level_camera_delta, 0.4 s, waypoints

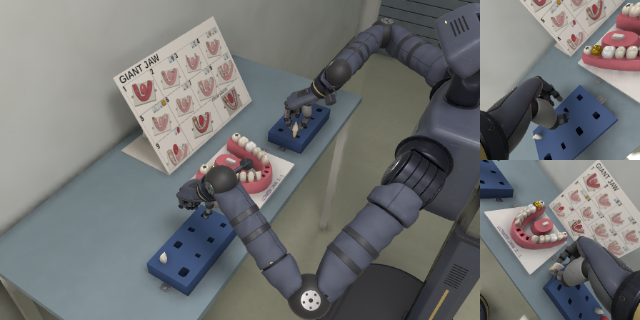R 179 866 1101, 0 100 0, -99 0 16, 5, tips 15 33 124, 16 60 125, 7 45 63, -10 42 56, -22 41 51. L -99 901 784, 0 100 1, 70 0 -71, 15, tips 15 -25 124, 15 -68 126, 6 -43 74, -10 -40 66, -21 -39 60. Base. Camera 1020, 0 68 74, 100 -1 0

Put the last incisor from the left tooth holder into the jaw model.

R419527419500474500495t501513496i501488496m500500500r500500500l501499501 L418512406500476501499t500500500i500500500m500499500r500500500l499500499 B500500500
